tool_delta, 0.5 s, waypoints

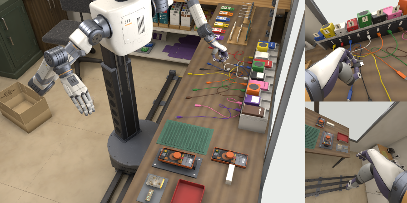R -344 865 984, 0 100 0, 67 0 -74, 96, tips 15 -12 123, 21 106 124, 4 106 125, -13 107 122, -28 104 102. L 351 1172 1665, -5 94 -34, -99 0 13, 5, tips 18 -33 106, 18 -60 108, 6 -45 62, -10 -43 56, -22 -42 51. Base. Camera 1237, -4 66 75, 100 6 0

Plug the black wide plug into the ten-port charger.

R500501500500500500500 L516456514524498440495t500495498i501507496m500500500r500499499l500500500 B500500500
